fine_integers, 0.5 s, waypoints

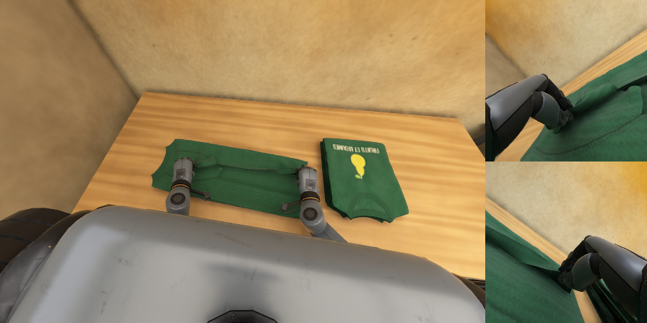R 433 -184 37, 63 1 -77, 77 -1 63, 0, tips 16 34 124, 24 49 124, 6 50 126, -13 47 121. L 388 277 44, 52 18 -84, -79 -26 -55, 0, tips 14 -35 124, 24 -50 125, 6 -51 126, -13 -48 121. Base. Head 9 62. Camera 114 10 671, 46 7 -88, 16 -99 0
43340,-18411,3693,18319,18227,6605,0,1617,3380,12363,2362,4873,12433,560,4969,12566,-1260,4744,12078,38804,27705,4398,-21347,15392,-4533,0,1447,-3473,12355,2373,-5013,12484,560,-5069,12612,-1264,-4792,12113,0,0,0,1561,10826

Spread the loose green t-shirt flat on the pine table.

43538,-18380,3293,18321,18238,6595,8,2304,7480,10179,2151,2498,11137,560,3546,11773,-1241,4739,12078,38409,27643,3998,-21348,15403,-4532,0,2314,-7588,10174,2173,-2605,11170,560,-3509,11713,-1312,-4825,12104,6,0,0,1561,10823
